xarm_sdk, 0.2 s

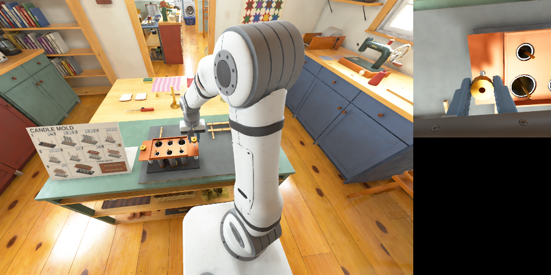R 464 148 192, 0 0 -100, 0 100 0, 29. Base. Head -7 49. Camera 1 141 739, 65 -8 -75, -12 -99 0
arm.set_servo_cartesian([464.0, 148.4, 191.6, -179.9, 0.1, 179.9])
arm.set_gripper_position(226)
base.move(0.0, 0.0, 0.0)
head.move(-7.0, 49.0)

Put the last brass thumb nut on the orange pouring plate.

arm.set_servo_cartesian([464.1, 148.4, 187.3, -179.9, 0.0, 179.9])
arm.set_gripper_position(142)
head.move(-6.9, 49.0)
